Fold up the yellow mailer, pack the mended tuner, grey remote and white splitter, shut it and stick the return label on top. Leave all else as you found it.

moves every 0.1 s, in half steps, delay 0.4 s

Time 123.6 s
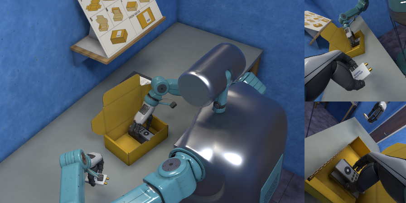C541 R489811564493599508430500429051t515513625i521579626m504580625e576776587 L450786481500600500475500403039t515483624i521429625m504429624e456735388

R509422508493508503500 L544510621500526500500e460526628
R524418517481522508500 L547510624500528500500e470524635
R541430528469538515500 L547510624500528500500e484522639
R554450538458550521500e617502498 L547508624501528502500e497516639
R564466544452556523500e640502482 L548508623503528500500e511512638
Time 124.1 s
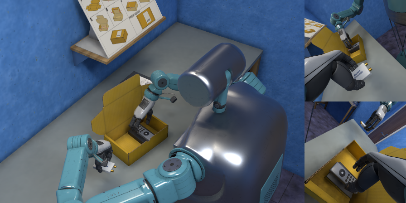C541 R489802564492599507429500429051t515513625i521579626m504580625e575773589 L457787500500600500461500408039t515483624i521429625m504429624e448739404

R565474545452560523500e644496468 L546510620503526500500e524510635
R562476545452560523500e636494454 L540508607501522502500
R558476543452560523500e616504437 L533506584501518502500
R551480546452560523500 L520504553502512499500
R539486551452560523500 L509502524502506499500
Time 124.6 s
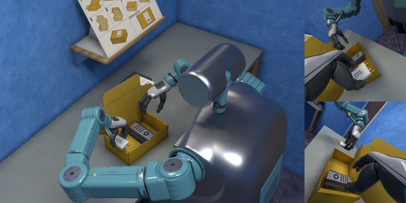C541 R501787572474595481411469468051t515513625i521579626m504580625e598772590 L469790533500600500438500421039t515483624i521429625m504429624e444744441

R524492558452560523500
R511496561452560523500 L497500500501500502500
R499502565452560523500
R489506568452560523500
R480506570452560523500e403588406 L500498500
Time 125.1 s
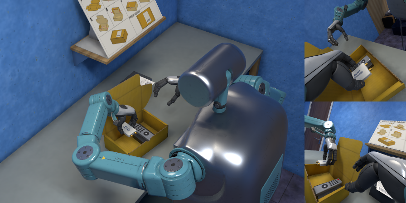C541 R512780584441573466420451535051t515513625i521579626m504580625e625774574 L474792549500600500429500429039t515483624i521429625m504429624e451745463

R477506567452560523500
R475506564451558522500e367562415
R475506561455556521500e378538439
R479504553463550517500e399520461
R482502541470538514500e419510476
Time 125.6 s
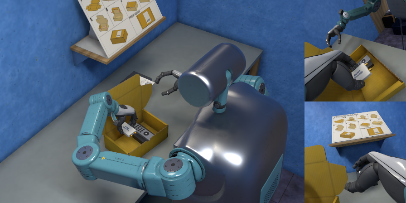C541 R509779602413544480464467587051t515513625i521579626m504580625e616792552 L474791549500600500429500429039t515483624i521429625m504429624e451744463

R487500526479524509500e445504486
R493500511491512505500e471500493
hold
hold
hold
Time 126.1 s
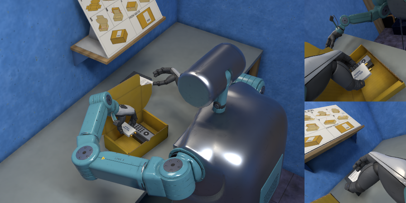C541 R503780617404527507507498600051t515513625i521579626m504580625e589802537 L474791549500600500429500429039t515483624i521429625m504429624e451744463

L500530500t500481496m501506499
L500560500
L500578500
L500580500
L500576500
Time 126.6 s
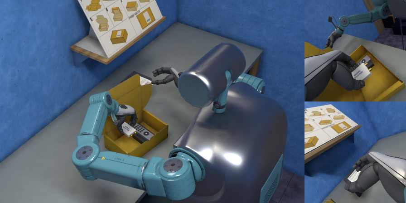C541 R503780617404526510510500599051t515513625i521579626m504580625e585802536 L474792549500600500430500429039t515483624i521429625m504429624e451744463

L501562502
L501544502
L500530500e505508503
L499514498
L500504500
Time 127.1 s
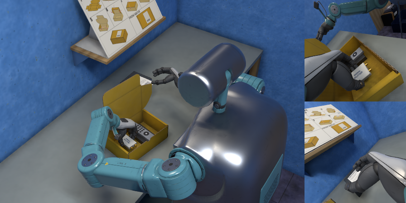C541 R503780617404526510510500599051t515513625i521579626m504580625e585802536 L474812549500600500429500429039t514483624i521429625m504428625e455754463

Lt502481496m500507498
hold
R499500498t500498500i500503500m500502500 L500500500
R493500485t500496500i500505500m500505500e505500493 L500506500
R489500468m500504500e511500486 L500512500
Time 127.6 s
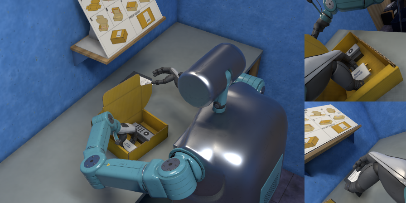C541 R503780617404526510510500599051t515513625i521579626m504580625e585802536 L474817549500600500429500429039t514483624i521429625m504428625e456757464

R499500454500502500500e524500475 L499512498
R512500451e534500469
R514500450500496500500e546498481
R502498449500488497500e556494506
R485498450499472493500t500494500e569488553
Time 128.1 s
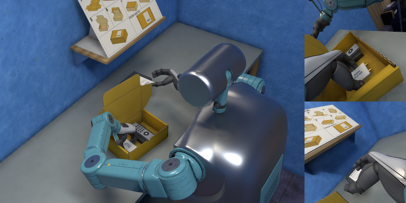C541 R502779613404526510511500599058t515510625i521584626m504584625e586802534 L474817549500600501429500429039t514483624i521430625m504429625e457757464

R472498453500458487500t501490500e567480592 Lt502480497i500510498m500505499
R463498458500448484500t501489500e558466623
R457498463502442483500t501491500e545452638
R455496467505442483500t501493499
R455496470504448486500
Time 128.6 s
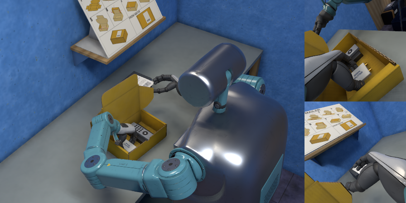C541 R503779600404529498498499600054t515515624i521584626m504584625e599800535 L474817549500600501430500429039t515484624i520431625m504430625e456757464

R453498471504458489500
R451500475504466492500t501497500
R448502480503474495500
R452502485505482496500t501501501
R468502490503490497500
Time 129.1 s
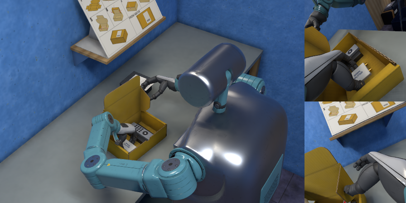C541 R493779589421543456452500588062t515507624i521584626m504584625e608789567 L474817549499600501430500429039t515484624i521430625m504430625e456757464

Rt501503501
Rt501504500
Rt501504500
Rt501500500i500498500m500497500
R498500501t500498500i500496500m500495500
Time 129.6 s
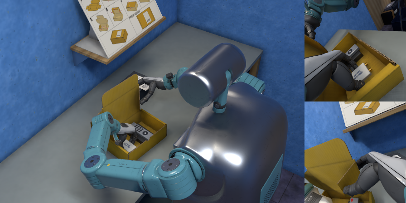C541 R483780584432548444436500577064t515505624i521584626m504584625e598784578 L474817549499600501430500429039t515484624i521430625m504430625e456757464

Ri500496500m500495500
Ri500495500m500495500
Ri500495500m500495500
Ri500495500m500495500
Ri500495500m500495500
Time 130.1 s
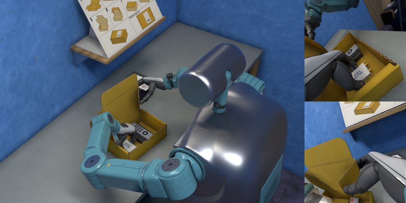C541 R483780584432547444437500577060t515506624i521582626m504581625e598784578 L474817549499600501430500429039t515484624i521430625m504430625e456757464

Ri500494500m500495500
Ri500494500m500495500
Ri500494500m500495500
Ri500494500m500495500
Ri500494500m500495500
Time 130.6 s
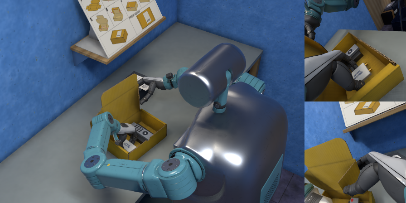C541 R483780584432547444437500577053t515505624i521574626m504573625e598784578 L474817549499600501430500429039t515484624i521430625m504430625e456757464

Ri500494500m500495500
Ri500494500m500495500
Ri500494500m500495500
Ri500494500m500495500
Ri500494500m500495500
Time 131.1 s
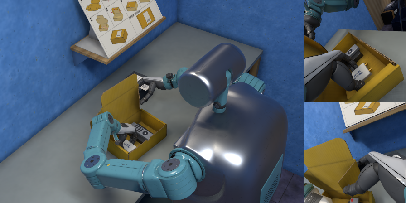C541 R483780584432547444437500577045t515505624i521565626m504565625e598784578 L474817549499600501430500429039t515484624i521430625m504430625e456757464

Rm500494500
Ri500499499m500497499
Rt501516500i500492497m500497498
Rt502530497i499485493m500494496
Rt503538493i498479490m500491495
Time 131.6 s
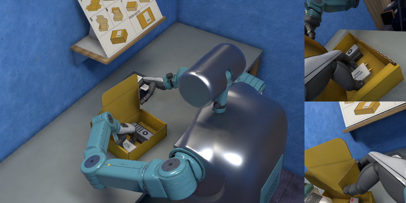C541 R483780584432547444437500577038t515504624i521557626m504558626e598784578 L474817549499600501430500429039t515484624i521430625m504430625e456757464

Rt502527494
Rt502520494i497479491m501489497
Rt501514496i497481492
Rt501509498i497485494m500492499
Rt501512497
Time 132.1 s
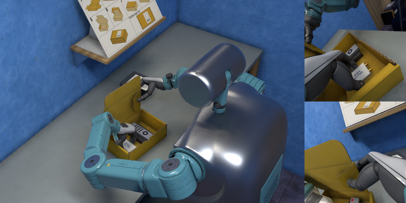C541 R482780584432547444437500577004t516529622i521546622m504550622e598784578 L474817549500600501430500429039t515484624i521430625m504430625e456757464

Rt502514496i498489494
Rt502521494i498490495m501494498
hold
hold
R500504500m500493497 Lt502486498i500507499m500504499
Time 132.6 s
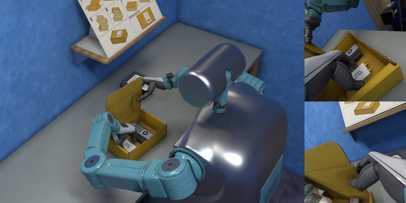C541 R483779584432547445437500578003t515526623i521542623m504545623e598784578 L474817549500600501430500429039t515484624i521430625m504430625e456757464

R500506500 Lt500496500i500502500m500501500
Rt502521494m500492495 Lt500501500i500499500m500499500
Rt503524492i498488493m500490494 Lt500501500i500498500m500498500
Rt503527490i497486492m501489493 Lt500502500i500497500m500498500
Rt503529490 L502510499t500502500i500497500m500497500
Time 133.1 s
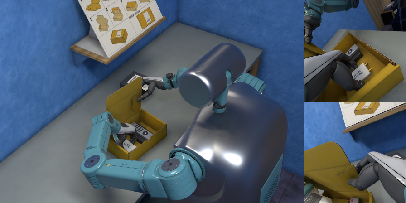C541 R483780584432547444437499577002t515527623i521542623m505545624e598784578 L474817549500600501430500429039t515484624i521430625m504430625e456757464

Rm501488492 L502498499t500506500i500490500m500490500
L500480497t501510500i500484500m500485500
L500448500t501508500i500485500m501485500
R499506498 L500420500t500502500i500494500m501488500
L497400497500496497500t500498500i500501500m500499500
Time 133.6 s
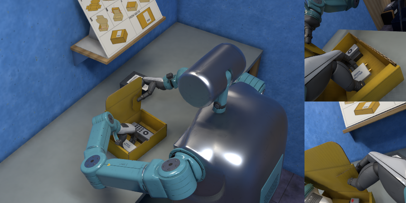C541 R483780584431547444437499577001t515527623i521542623m504545624e598784578 L474817549500600501430500429043t515486624i521428625m504427625e457757464

Ri498487493m501487491 L492392491504490492500t500497500m500503500e471452474
L479406471511468476500m500505500e463474429
R500506500499500498500 L467426452520448461500
L459442440523438453500
Rm501486490 L458450439522434451500
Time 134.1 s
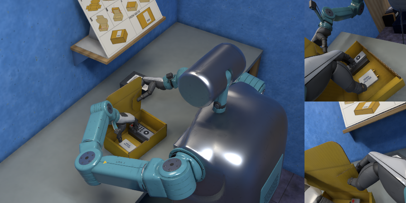C541 R483780584431547444437499577001t515527623i521543623m505545624e598784578 L474799548501600501431501428064t515492624i521415625m504412625e453751462

L459454440522434451500
L458456442524434450500e509504369
L456462448524434450500
Ri498487493m501485489 L455472457522436451500e526510402
L455484470522440454500e540548429
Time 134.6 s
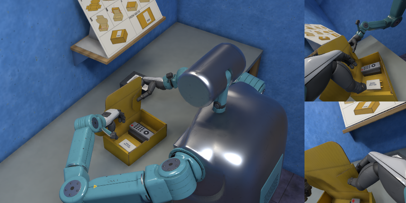C541 R483780584432547444436500577001t515527623i520543623m505545624e598783578 L466781536529592527479533408061t515491624i521416625m504415625e446750434

L453494484522442457500e553582457
Ri498489494m502484489 L445506499523440455500e570612487
L435516509523436453500e590636519
L426526514523432453500
L423530516522432451500
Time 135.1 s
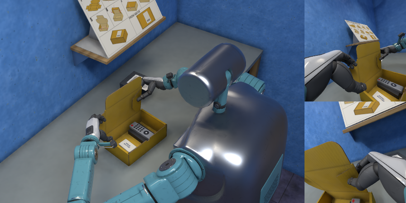C541 R483780584432547444436500577001t515527623i521543623m505545624e598784578 L455772526537567564547546425061t515491624i521416625m504415625e452754407

Rt503528490i498490495m502484488 L427532518522432451500
L431530520522436454500
L444528517518446459500e592548610
Rm502483487 L459522516513458469500e552520579
L488512517508474481500e525506547
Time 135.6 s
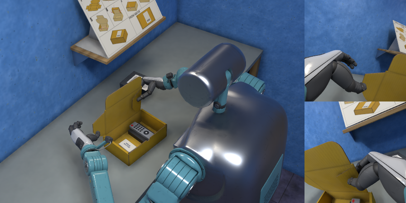C541 R483780584432547444436500577001t515527623i521543623m504545624e598784578 L437775530514539591593526475061t515491624i521416625m504415625e475786414

L519504520e515504521
L540502511502496499500e514504499
L546504493500496500500e519508479
L551506487500500500500e512504467
L556506493497508500500e508502465
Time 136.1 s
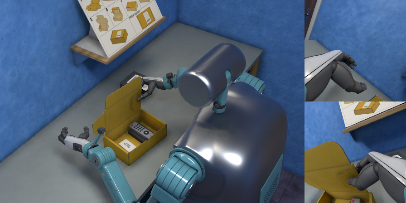C541 R482780584432547444436500577001t515527623i521543623m504545623e598784578 L426779533487526596599500513061t515491624i521416625m504415625e494798436

L554506510494522499500e481494467
L551504525490536500500t499508500e444480466
L543502537486550501500t500508500
R497506497 L538500541483558501500t500507500
L534500542483558504500
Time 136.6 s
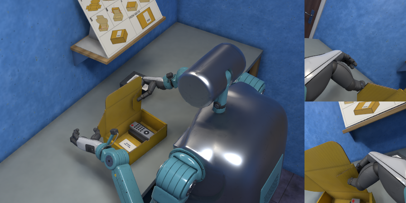C541 R483780584432547444436500577001t515527623i521543623m504545623e598783578 L438780532489527596599500512054t515485624i521416625m504415625e497799431

L533500543484554505500
L528498547488546504500
L525496549490538503500
L520494550493530503500t501502500
L519490552494522502500
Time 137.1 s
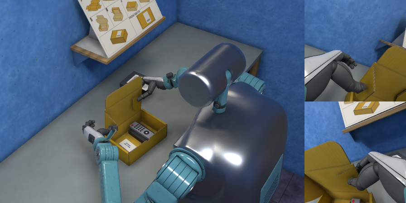C541 R483780584432547444436500577001t515527623i521543623m504544623e598783578 L450781542531540586594501466061t515491624i521416625m504415625e475788424

L512492537498512501500t502499500
L505496516500504500500t502498501
L500500503t503497501
Lt503496501
Lt502496500
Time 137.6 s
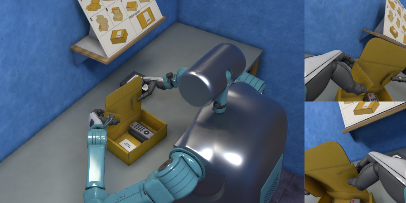C541 R483780584432547444437500577001t515527623i521543623m504545623e598783578 L457780554552547571580500440065t514495624i521416625m504415625e460775433

Lt502496500
Lt502496500
hold
Lt501500500i500504500m500504500
Lt500501499i500505500m500505500
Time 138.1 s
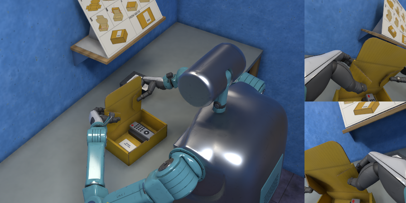C541 R483780584432547444437500577001t515527623i521543623m504544623e598783578 L457780555553547571580500440062t515493625i521416625m504415625e459774435

Li500505500
Lt500501500i501505500m500505500
Li501505500m500505500
Li500505500m500505500
Li500504500m500505500
Li500504500m500505500
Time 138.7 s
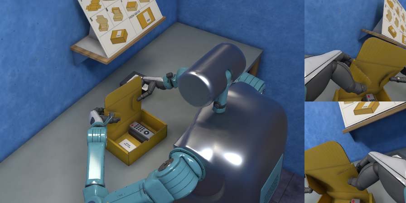C541 R483780584432547444437500577001t515527623i521543623m504544623e598783578 L457779555553547571580500440058t515494624i521421625m504420625e459774435

Li500504500m500505500
Li500504500m500505500
Li500504500m500505500
Li500504500m500505500
Li500504500m500505500
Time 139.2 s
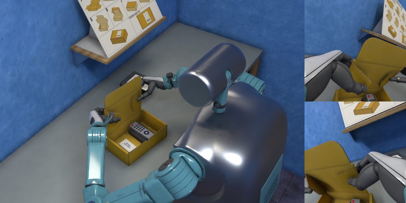C541 R483780584432547444436500577001t515527623i521543623m504544623e598783578 L457779555553547571580500440052t515495624i521428625m505428625e459774435

Li500504500m500505500
Li500504500m500505500
Li500504500m499505500
Li500504500m499505500
Li500504500m500505500
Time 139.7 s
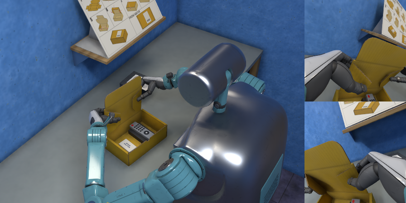C541 R483780584432547444436500577001t515527623i521543623m504544623e598783578 L457779555553547571580500440045t515495624i521434625m505436625e459774435

Li500504500m500505500
Li500504500m500505500
Li500504500m500505500
Li500505500m500504500
Li500505500m500501500
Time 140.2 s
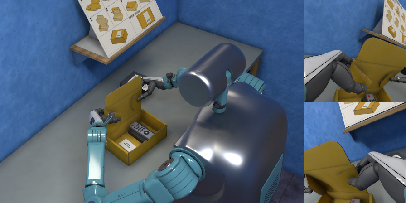C541 R483780584432547444437500577001t515527623i521543623m504544623e598783578 L457779555553547571580500440038t515494624i521440625m504443625e459774435

Li500505500
Lt501487499i500504498m500504498
Lt502474497i499510495m501508496
Lt503464494i498516491m501512494
Lt502471494i498516491m501513493
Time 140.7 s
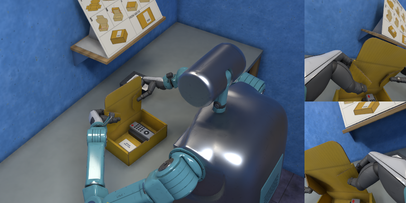C541 R483780584432547444436500577001t515527623i521543623m504544623e598783578 L457779555553547571580500440033t515495624i521446625m504447626e459774435

Lt501477494i498516493m501515494
Lt501484496i497515495m501512496
Lt500488497i498512496m500510496
Lt501483495i498514493m501510494
Lt502479493i498515492m502510493
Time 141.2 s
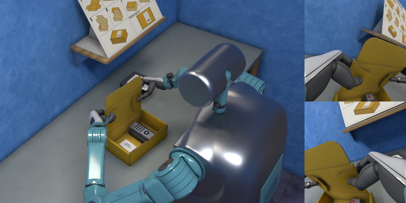C541 R483780584432547444436500577001t515527624i521543623m504544623e598784578 L457780555553547571580500440004t516473623i521455622m505453623e459774435

Lt502476492i498515491m503511493
hold
hold
Rt501519495i498494497m501488492 Lt501485496i499510495m501507496
Rt500505499i500499499m500497498 Lt500496499i500503499m501502499
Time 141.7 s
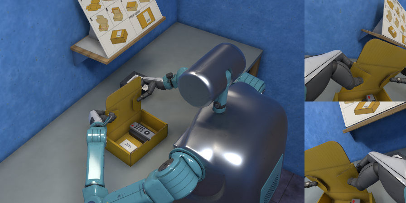C541 R483780584432547444436500577001t515527624i521543623m504544623e598784578 L457779555553547571580500440003t515475623i520458623m504456624e459774435

Rt500499500i500501500m500501500 Lt500501500i500499500m500499500
Rt500499500m500501500 Lt500501500
Rt500499500i501502501m500502500 Lt500502500i500498501m499498500
Rt500499500i501502501m500502500 Lt500502500i500497501m499497500
Rt500496500i501510502m500512501 Lt500505500i501488502m499490500
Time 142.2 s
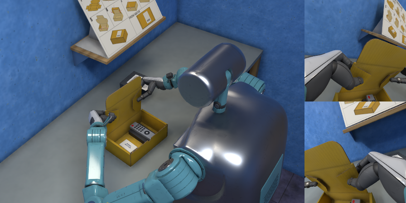C541 R483780584432547444436500577003t515526624i520544623m504545624e598784578 L457779555553547571580500440005t515476623i521457623m505455625e459774435

Rt500491500i501520502m500522501 Lt501509500i501472501m500480501
Rt501485500i501523502m500523501 Lt501514500i501464497m500478501
Rt501480499i499521500m500520500 Lt501519499i500464496m501479500
Rt501476498i499523499m500519500 Lt501523499i499478500m500482500
Rt501475497i499523500m500520501 Lt503525497i500487502m500479500
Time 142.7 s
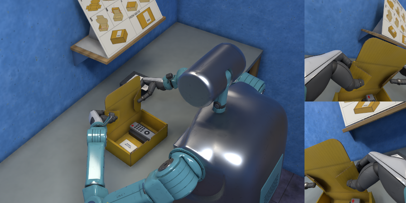C541 R483780584432547444437500577015t515521624i522550625m504553624e598784578 L457779555553547571580500440017t515481624i521451625m503448624e459774435

Rt501476495i500522500m500520501 Lt501521495i500493503m500479500
Rt501493500m500513500 Lt500509498i500494501
Rt499503502 Lt498497502i500496501
Rt499509504 Lt499492503
Rt499508503 Lt499491503
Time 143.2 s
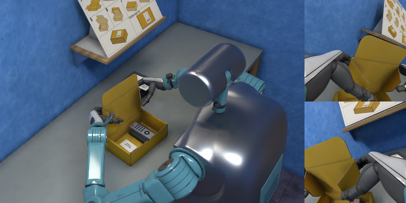C541 R483780584432547444437500577082t516489622i521587626m504587625e598784578 L457780555553547571580500440086t517513622i521409624m504415626e459774435

Rt499507502 Lt499493502
Lt499495502
Rt499504501
hold
hold
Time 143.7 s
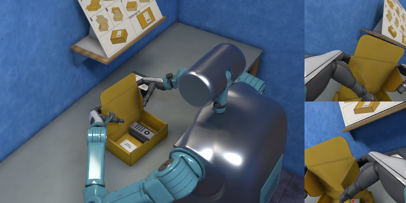C541 R483780584432547444437500577092t516489623i522596625m504596625e598784578 L457779555553547571580500440094t515512623i521404626m504404625e459774435

hold
Rt499501500 Lt500501500
hold
Lt501501499
Rt499500500 Lt501501499
hold
Lt500502500
hold
